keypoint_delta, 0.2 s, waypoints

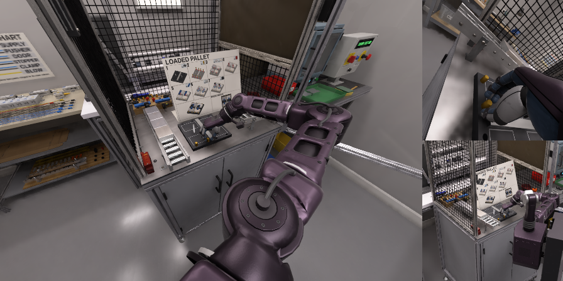R -12 416 459, -19 98 -2, -98 -19 -7, 17, tips 12 24 105, 21 54 106, 5 54 105, -8 36 48, -19 35 43. Base. Head -60 43. Camera 450, 0 68 73, 100 0 0

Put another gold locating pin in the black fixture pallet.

R500500500504501500496499500t501498499i499503499m500503500r500498505l501499503 B500500500
